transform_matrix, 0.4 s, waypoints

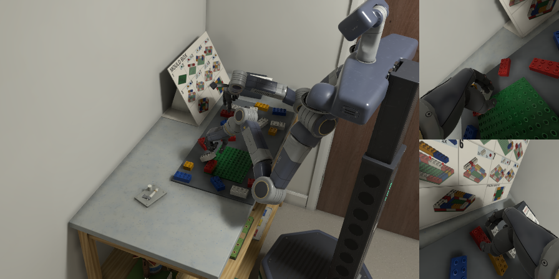R 612 -108 62, 0 0 -100, 67 -74 0, 40, tips 15 20 125, 24 74 126, 7 74 125, -10 40 66, -21 39 60. L 476 190 65, 0 1 -100, -98 -20 0, 19, tips 15 -29 125, 23 -64 125, 7 -63 125, -10 -40 66, -22 -39 59. Base. Camera -300 1441 1269, 43 -66 -62, -83 -56 3
right matrix: 0.741 0.671 -0.001 0.612 0.671 -0.741 -0.003 -0.108 -0.003 0.002 -1.000 0.062; gripper: 0.040; thumb: 0.015 0.020 0.125; index: 0.024 0.074 0.126; middle: 0.007 0.074 0.125; ring: -0.010 0.040 0.066; little: -0.021 0.039 0.060
left matrix: 0.202 -0.979 0.002 0.476 -0.979 -0.202 0.005 0.190 -0.005 -0.003 -1.000 0.065; gripper: 0.019; thumb: 0.015 -0.029 0.125; index: 0.023 -0.064 0.125; middle: 0.007 -0.063 0.125; ring: -0.010 -0.040 0.066; little: -0.022 -0.039 0.059
base: 0.000 0.000 0.000

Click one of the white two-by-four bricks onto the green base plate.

right matrix: 0.511 0.859 -0.003 0.612 0.859 -0.511 0.003 -0.108 0.002 -0.004 -1.000 0.069; thumb: 0.015 0.019 0.125; index: 0.024 0.075 0.126; little: -0.021 0.039 0.059
left matrix: 0.228 -0.974 -0.008 0.476 -0.974 -0.228 0.005 0.189 -0.006 0.006 -1.000 0.078; gripper: 0.025; thumb: 0.015 -0.025 0.125; index: 0.023 -0.068 0.125; middle: 0.007 -0.068 0.125; little: -0.021 -0.039 0.059
